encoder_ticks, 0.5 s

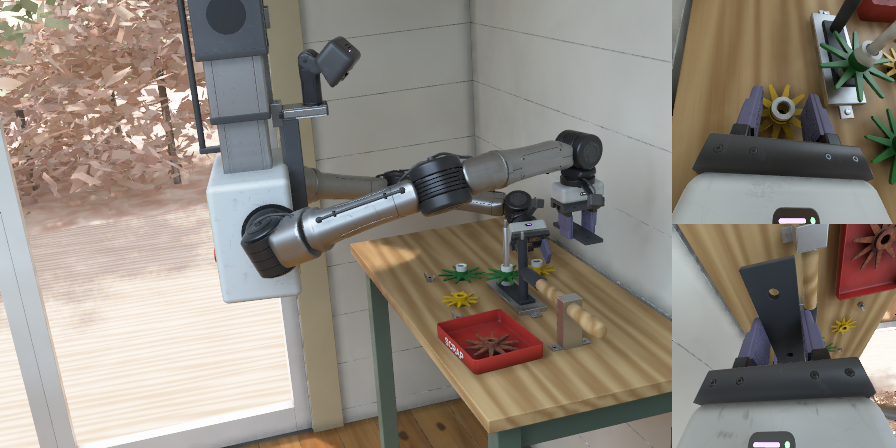R joints 113 22 -118 54 -62 89 -74, 678 -234 234, 0 0 -100, -98 -18 0, 39. L joints 74 23 -81 51 139 -62 96, 684 83 45, 1 -88 -47, -100 -1 0, 48. Torso joints 534. Base. Camera 113 -1828 868, 4 94 -33, 99 -7 -10
3336,2304,710,2662,1343,3058,1203,39,2885,2315,1129,2624,3632,1338,3140,48,534,0,0,2048

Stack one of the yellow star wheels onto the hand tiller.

3336,2304,710,2662,1343,3059,1203,29,2880,2302,1128,2614,3628,1341,3141,8,534,0,0,2048
